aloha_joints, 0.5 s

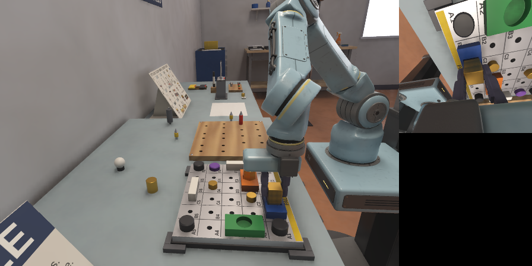R joints -16 42 52 101 -57 68 -26, 384 391 54, 0 -1 -100, 100 1 0, 27. Torso joints 465. Base. Camera 489 820 359, 13 -92 -38, -99 -12 -5
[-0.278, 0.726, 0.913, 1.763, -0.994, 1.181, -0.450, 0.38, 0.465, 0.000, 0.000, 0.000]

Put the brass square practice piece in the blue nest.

[-0.285, 0.738, 0.901, 1.773, -1.002, 1.156, -0.430, 0.26, 0.465, 0.000, 0.000, 0.000]
